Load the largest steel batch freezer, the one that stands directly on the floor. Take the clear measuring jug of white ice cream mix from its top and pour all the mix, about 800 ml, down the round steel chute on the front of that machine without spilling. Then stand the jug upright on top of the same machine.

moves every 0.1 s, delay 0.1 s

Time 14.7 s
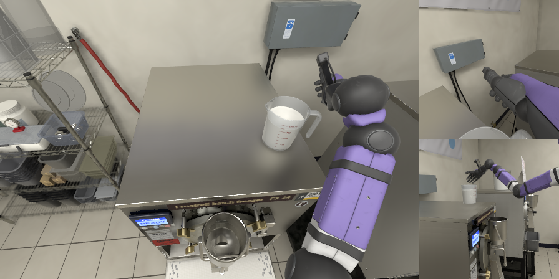C548 R571575368466567566585493552000t564596579i523589610m504593616r486587611l467576596e544594256 E495548

R515481483508494509500
R514484477510493510500
R514493473511492511500
R510504471511491512500
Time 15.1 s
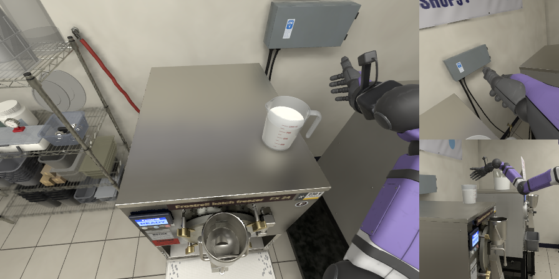C548 R578568359450550571581497559000t564596579i523589610m504593616r486587611l467576596e559590248 E495548

R507514471511491513500
R504523472511492512500
R503532474512492512500
R503537477512492512500
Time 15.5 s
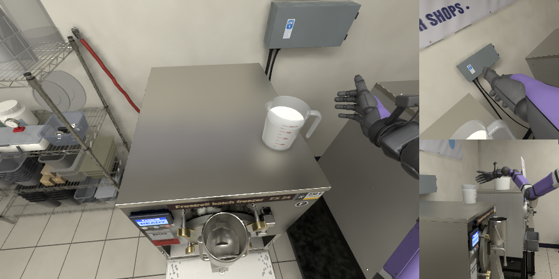C548 R579574348436531571574500567000t564596579i523589610m504593616r486587611l467576596e563600240 E495548

R503537482511492511500
R503533486510493510500
R503526490508495509500
R503519493506496507500
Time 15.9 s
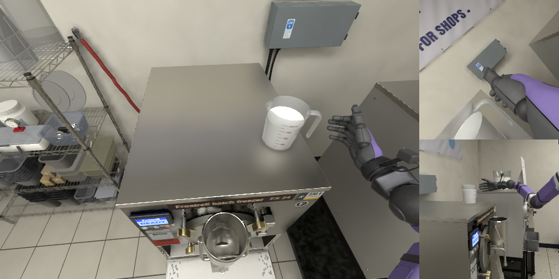C548 R580588340426509566567500575000t564596579i523589610m504593616r486587611l467576596e561613229 E495548

R502511497505497505500
R501506498503498503500
hold
R501500500
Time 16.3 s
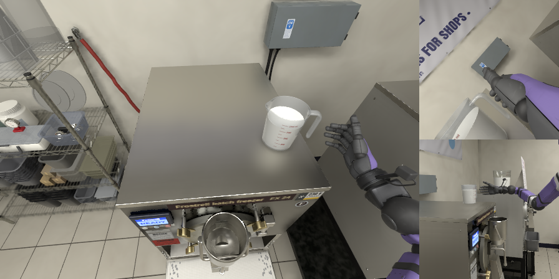C548 R580592339423500564564500577000t564596579i523589610m504593616r486587611l467576596e561616227 E495548

hold
hold
R501500504
R503500510
R505500518500501500500
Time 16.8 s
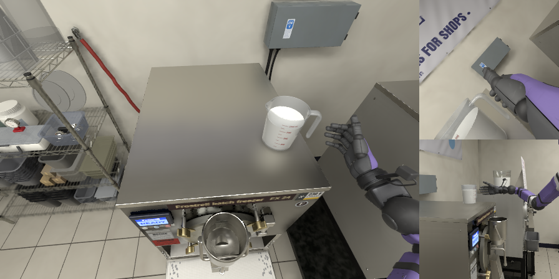C548 R581592339423500564564500577000t564596579i523589610m504593616r486587611l467576596e561615227 E495548

R506501526500503500500
R502502534500505500500
R495502537500507500500
R485502530500506500500
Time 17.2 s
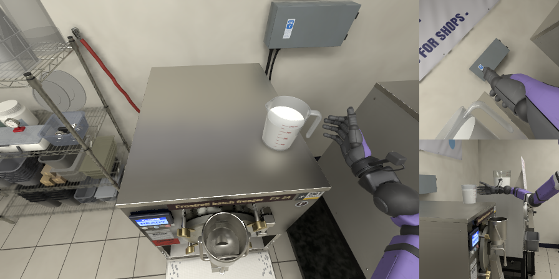C548 R583593350425500566566500575000t564596579i523589610m504593616r486587611l467576596e561609233 E495548

R477502520500504500500
R476502510
R480501504
R487500501
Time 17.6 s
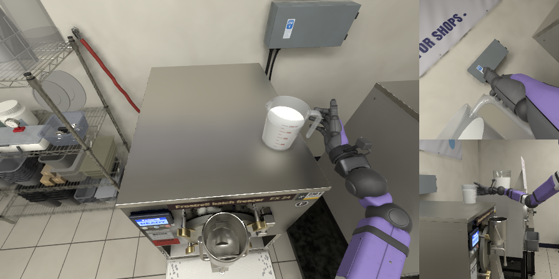C548 R573593360429500571571500571000t564596579i523589610m504593616r486587611l467576596e553614237 E495548

R491501501
R495500500
hold
hold
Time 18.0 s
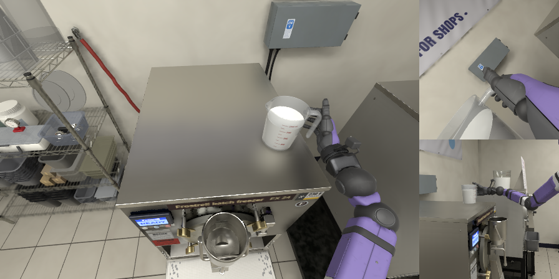C548 R570594360429500571571500571000t564596579i523589610m504593616r486587611l467576596e551615237 E495548

hold
R501500501500500501500i499485497m500483497r501484497l502487498
R500499501500499502500
R500499501500499502500i500485496m500484496r501485496l502491498
R500499500500499502500i500486495m500485494r501486494l499506501
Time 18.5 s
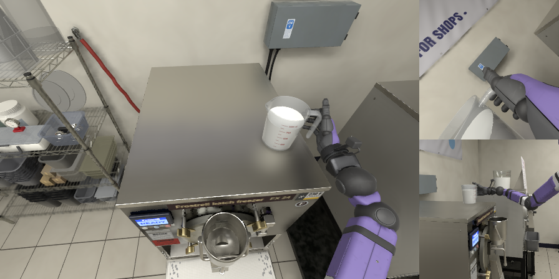C548 R570593360429498570570501571000t564596579i522574607m505576613r487572608l469565594e552614238 E495548

Ri500487494m500486493r501486493
R500499500500500501500i499487493m500486492r501487493
R500500501500500501500i499488492m500487491r501488491
R500500501501499501500i499489491m501488490r500488490
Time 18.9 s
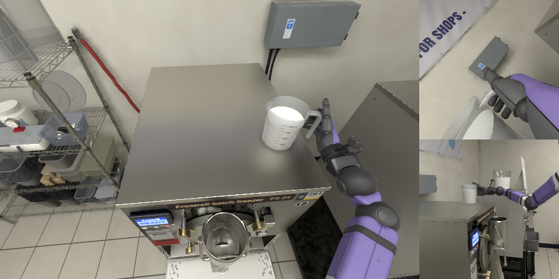C548 R570593360428497570570502572000t564596579i522558599m504559604r489555599l468573596e552614238 E495548

R500499500501499502500i500488490m501501501r500488489
R499499500i500488489r500487488
R499499501500500501500i500489487r501488486
R499499501500499501500i499500500m499499499r501500500l501497499
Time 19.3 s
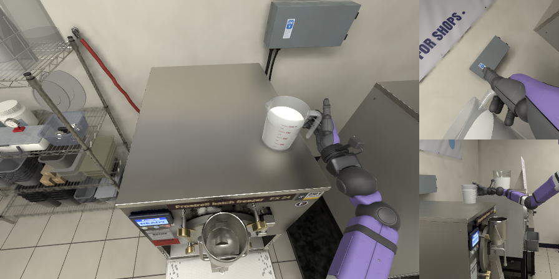C548 R570593360428495569569503572000t564596579i522545588m506559604r489541587l468573596e552614238 E495548

Rt499501500i500500499r500500499l501496499
R500500500500500502500t497501500i500500499m500497497r500500499l501496499
R500500500500500502500t495502499i501499498m500496497r499499498l501495499
R500499501i500499497m500496496r500499497l501495499
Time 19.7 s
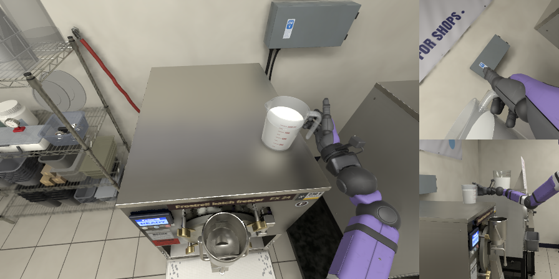C548 R570592361427493568568505573000t562597579i521542584m505557602r489539583l469569595e552613238 E495548

R500499501500499501500t495502499i500499497m500496496r500499497l500495499
R500500500501499502500t496502499i500498496m500496496r500498496l500496499
R500500500t496502499i500498496m500496496r500499496
R499500500500500501500i500499496m500497496r500499496l500498499
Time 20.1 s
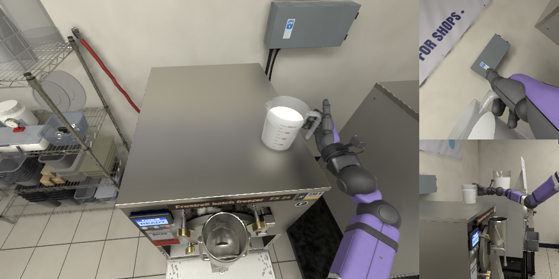C548 R570592361427491567567505574000t557599578i521541580m505552597r489538580l469563594e553612239 E495548

R499499501500500501500i500499496m500497496r500499496l500498499
R500499501500499502500t499500500i500499496m500497496r500499496
Ri500499496m500497496r500499496l501498499
R500499500500500501500i500499496m500497495r500499496l501498499
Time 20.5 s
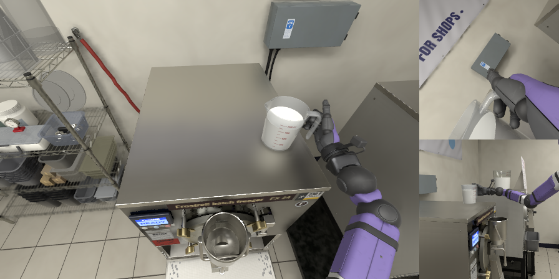C548 R570592361426490567566506575000t554600578i521539576m505548592r489537575l469561592e553612239 E495548

R499500500500500501500i500499496m500497495
R499499500500500502500i500499496m500498495r500499496l500498499
Ri501499496m500498495l500498499
R500500501501499501500i501499496m500498495r500499496l500498499
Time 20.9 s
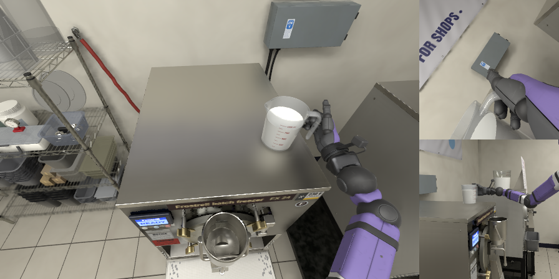C548 R570591361426488567566508575000t554600578i521537573m505545586r489536574l470559591e553612239 E495548

R500500501501499501500i500499496m500498495l500498499
R500499500500500502500i500500496m500498495r500499496l500498499
R500500500500500502500i500500496m500499495l500498499
R500499501i500500496m500499495r500500496l500498499
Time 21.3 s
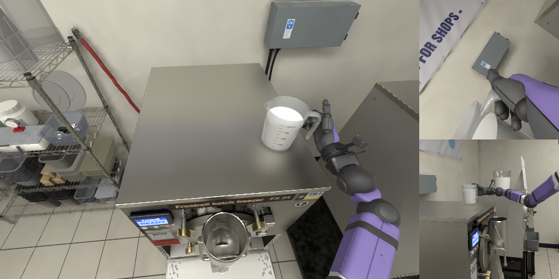C548 R570591361426487566565508575000t554600578i522536571m505542582r489534572l470557590e553611239 E495548

R500496502501499502500i500500496m500499495r500500496l500498499
R501494503501498504500i500500496m500499495r500500496
R501490503501498505500t499500500i500500496m500499496l500498499
R502486503501498504500r500500497
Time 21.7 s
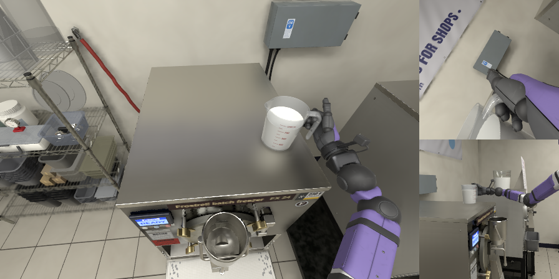C548 R570590362425482564563510577000t554600578i521534569m505540580r489533570l470555589e554609240 E495548

R502482502i500501499m500500498r500500499l501498498
R502478501501499501500i501501499m500500497l501497498
R499476501i501501498r500500499
R499476502499500502500i501500495m500499495r500500496l500498499
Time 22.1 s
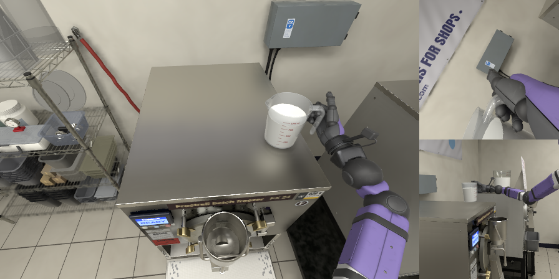C548 R569585360424480562562510578000t553600578i521534569m505539579r489532569l471553587e554608239 E495548

R500481501l500498499
R500486501i501500495m500499495
R500490501i501500495m500499495r499500496l500498499
R500492501500500502500i501500495l500498499
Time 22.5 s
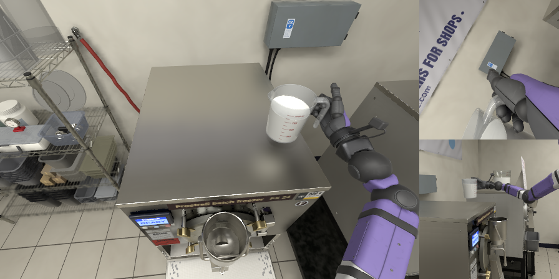C548 R570576362424480562562511578000t553600578i521532566m505537576r489531567l471551587e556604243 E495548

Ri501501495m500499495
Ri501501495m500499495r500500496l500498499
R500498501499500502500i501501495
Rm500500495r500500496l501498498
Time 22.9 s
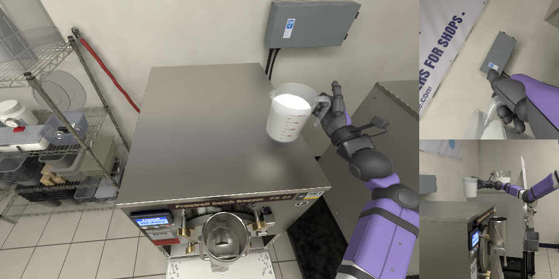C548 R571575362425480562562511578000t553600578i521531565m505535573r489530566l471550586e556604243 E495548

Ri501501495m500500495r500500496 B499500500
Rr500500496 B493500500
Rm500500495r500500496l500498498 B481500500
Rm500500495r500500496 B467500500
